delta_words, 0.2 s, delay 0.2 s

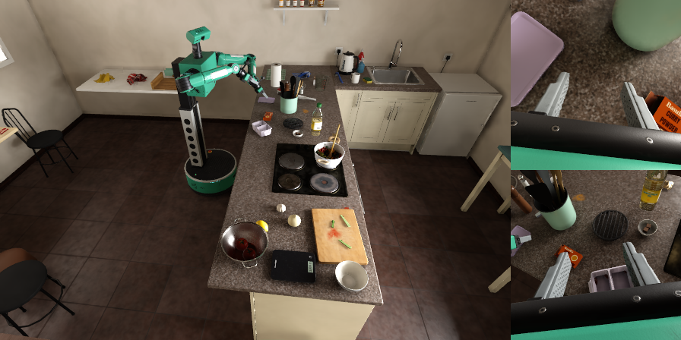R -29 853 2013, 71 62 34, 44 0 -90, 64. L 64 1176 2441, 60 79 12, 26 -4 -97, 64. Base. Camera 1305, -2 65 76, 100 3 0

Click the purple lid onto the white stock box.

R right 0 tipaway 0 L right 2 down 1 away 83 tipaway 2 ccw 18 tipleft 1 B500500500
